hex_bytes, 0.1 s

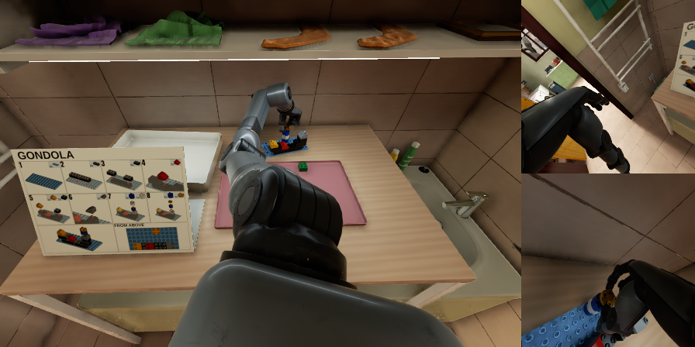R 117 521 806, 0 100 0, 63 0 78, 16, tips 18 24 107, 26 67 109, 6 44 68, -13 42 60. L -507 246 -32, 0 100 0, 96 0 -27, 96, tips 17 13 122, 29 -106 123, 6 -107 125, -18 -107 121. Base. Head -75 45. Camera 595, 0 70 71, 100 0 0

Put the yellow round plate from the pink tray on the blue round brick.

8097FD80A7F77F5820DC8800800800800800800800800800800800800800800800800800800000800800800800800800800800800800800800800800800800800
